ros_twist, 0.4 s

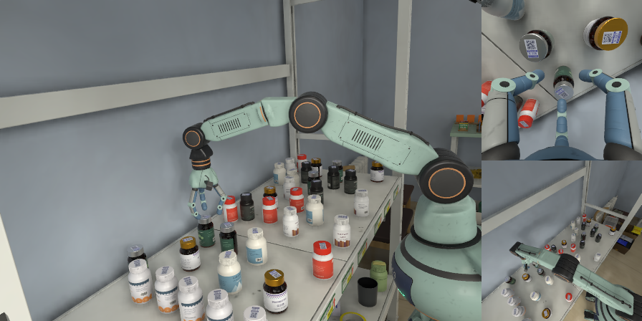R 638 -138 144, -1 0 -100, 99 -11 -1, 62, tips 0 -39 147, 34 20 147, -33 20 146. Base. Camera 394 895 601, 11 -96 -27, -99 -9 -8

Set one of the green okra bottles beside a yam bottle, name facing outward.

twist: {linear: {x: 0.009, y: -0.014, z: 0.001}, angular: {x: 0.00, y: 0.00, z: -0.09}}
gripper: {position: 0.062}
thumb: {thumb_x: 0.000, thumb_y: 0.000, thumb_z: 0.000}
index: {index_x: 0.000, index_y: 0.000, index_z: 0.000}
middle: {middle_x: 0.000, middle_y: 0.000, middle_z: 0.000}
cmd_vel: {linear: {x: 0.000, y: 0.000}, angular: {z: 0.000}}
